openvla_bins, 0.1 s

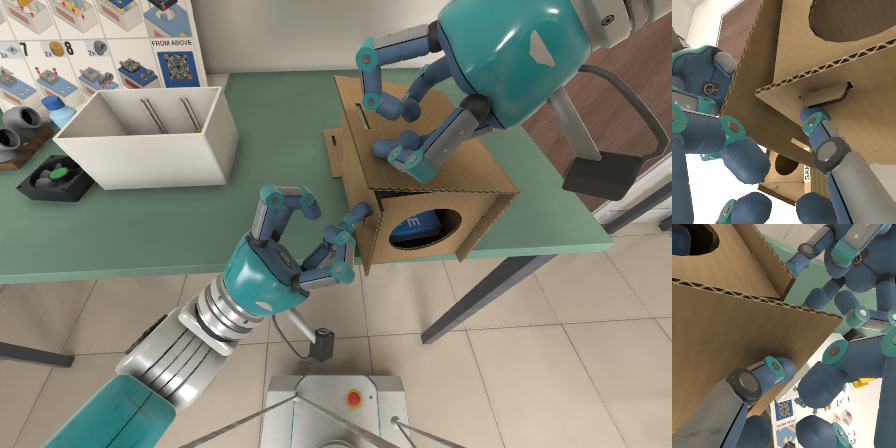R 42 -68 224, -60 34 72, -77 -51 -40, 6, tips 0 0 123, 19 0 91, 0 19 91, -19 0 91. L 6 -19 249, 73 -68 1, 47 51 72, 30, tips 0 24 132, 19 0 91, 0 -20 91, -19 0 91. Base. Head 0 54. Camera 322, 0 -58 -81

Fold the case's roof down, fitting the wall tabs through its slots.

128 128 128 128 128 128 14 128 128 128 128 128 128 128 128 128 128 128 128 128 128 128 128 128 128 60 128 125 128 128 128 128 128 128 128 128 128 128 128 128 128 128 128
